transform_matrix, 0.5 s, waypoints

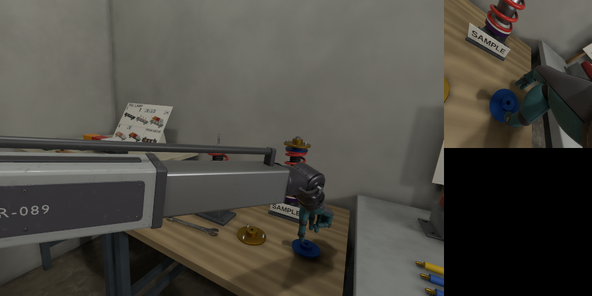R 711 -488 69, -1 1 -100, 91 -42 -1, 65, tips 15 8 122, 24 87 123, 6 87 123, -9 32 78, -18 32 70. Camera 48 -447 454, 91 35 -22, 37 -93 5
matrix: 0.420 0.908 -0.006 0.711 0.907 -0.420 0.012 -0.488 0.008 -0.010 -1.000 0.069; gripper: 0.065; thumb: 0.015 0.008 0.122; index: 0.024 0.087 0.123; middle: 0.006 0.087 0.123; ring: -0.009 0.032 0.078; little: -0.018 0.032 0.070

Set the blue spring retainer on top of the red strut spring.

matrix: 0.420 0.908 -0.007 0.708 0.908 -0.420 0.011 -0.486 0.007 -0.010 -1.000 0.058; gripper: 0.055; thumb: 0.015 0.015 0.122; index: 0.024 0.083 0.123; middle: 0.006 0.080 0.123; ring: -0.009 0.031 0.077; little: -0.018 0.032 0.071
